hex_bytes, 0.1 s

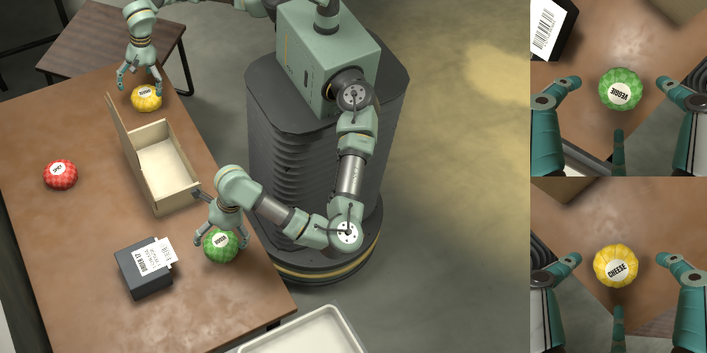R -376 1460 1328, -10 98 -16, -79 2 61, 116, tips 0 -65 147, 57 33 147, -57 33 147. L -117 1458 804, -19 98 2, -3 -2 100, 116, tips 0 66 146, 57 -33 146, -57 -33 146. Base. Camera 1553, 0 83 56, 100 0 0

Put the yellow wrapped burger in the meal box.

7EF80385D8008008002EB8008008008008008008008008007ED7FB85C8008008002F1800800800800800800800800800800800800
